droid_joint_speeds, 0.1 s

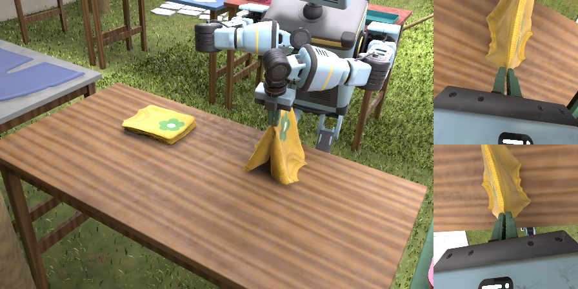R joints 128 10 -82 115 -94 99 104, 398 24 216, 29 1 -96, 1 -100 -1, 4. L joints 126 6 -85 60 -75 106 -123, 555 28 219, -23 -1 -97, -1 100 -1, 6. Torso joints 378. Base. Camera 1690 362 881, -76 -35 -54, -44 90 3

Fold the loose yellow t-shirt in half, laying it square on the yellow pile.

[0.46, 0.02, -0.09, -0.09, 0.37, -0.19, -0.04, 1.00, 0.49, -0.04, -0.50, -0.13, 0.58, -0.13, -0.11, 0.95, -0.028, 0.000, 0.000, 0.00]
